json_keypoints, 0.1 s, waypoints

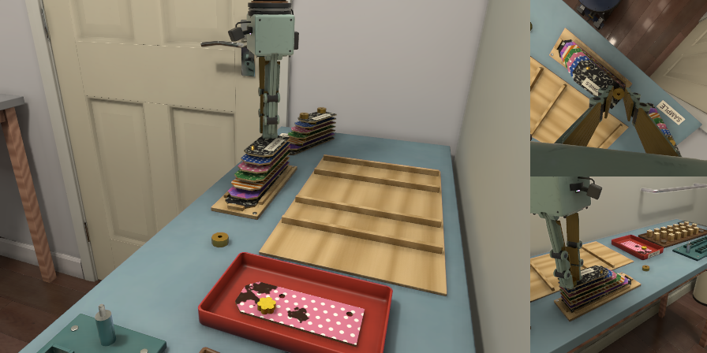R 499 633 1029, 0 0 -100, -52 85 0, 27. Camera 808 -215 1302, -32 86 -41, 94 35 1
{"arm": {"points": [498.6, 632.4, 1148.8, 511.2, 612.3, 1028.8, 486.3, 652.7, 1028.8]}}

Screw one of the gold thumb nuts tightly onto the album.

{"arm": {"points": [498.5, 632.7, 1149.0, 499.3, 614.3, 1029.0, 498.0, 651.2, 1029.0]}}
